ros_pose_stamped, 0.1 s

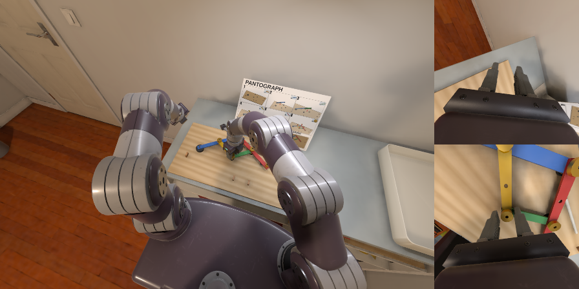R 454 97 56, 0 0 -100, 89 -46 0, 33. L 513 388 176, 56 24 -79, 77 -50 40, 36. Base. Head 19 57. Camera 9 25 837, 51 18 -84, 33 -95 0
right_pose: {position: {x: 0.4541, y: 0.0973, z: 0.0562}, orientation: {x: 0.854, y: 0.520, z: 0.001, w: 0.001}}
right_gripper: {position: 0.0335}
left_pose: {position: {x: 0.5125, y: 0.3879, z: 0.1764}, orientation: {x: 0.804, y: 0.498, z: 0.320, w: 0.047}}
left_gripper: {position: 0.0359}
base: {forward: 0.0000, left: 0.0000, turn_left: 0.000}
head: {pan: 0.332, tilt: 0.996}

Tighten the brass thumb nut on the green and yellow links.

right_pose: {position: {x: 0.4541, y: 0.0973, z: 0.0562}, orientation: {x: 0.714, y: 0.700, z: 0.000, w: 0.000}}
left_pose: {position: {x: 0.5124, y: 0.3878, z: 0.1764}, orientation: {x: 0.804, y: 0.498, z: 0.320, w: 0.047}}
base: {forward: 0.0001, left: 0.0001, turn_left: 0.000}
